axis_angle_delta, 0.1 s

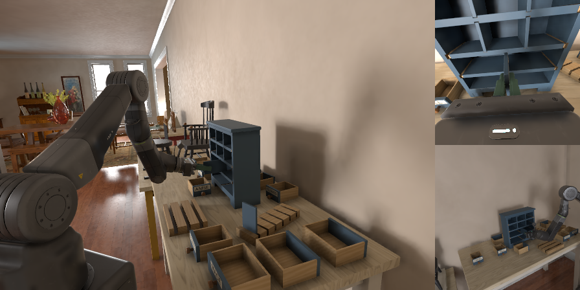R 95 699 922, 74 63 -25, 65 -76 0, 7. Base. Camera 533 -231 1252, -38 90 -21, 93 38 -4

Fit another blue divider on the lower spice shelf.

position: 2.2 1.8 -0.1; rotation: 0.87 -0.25 0.43 0.6; gripper: 0.0
base: 0.0 0.0 0.0
